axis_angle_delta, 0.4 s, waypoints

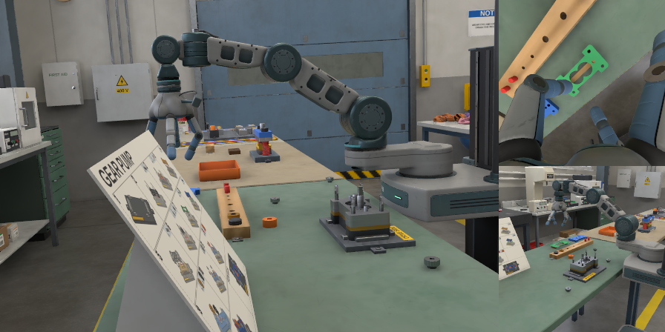R 728 6 1018, 0 0 -100, 100 0 0, 47, tips 0 -33 157, 124 0 138, 0 33 157, -124 0 139. Base. Camera 657 1271 1177, -9 -98 -16, -99 10 -6

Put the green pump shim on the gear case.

position: -0.2 -0.4 -13.6; rotation: -0.14 0.98 0.13 0.2; gripper: 4.7; thumb: 0.0 0.0 0.0; index: 0.0 0.0 0.0; middle: 0.0 0.0 0.0; ring: 0.0 0.0 0.0
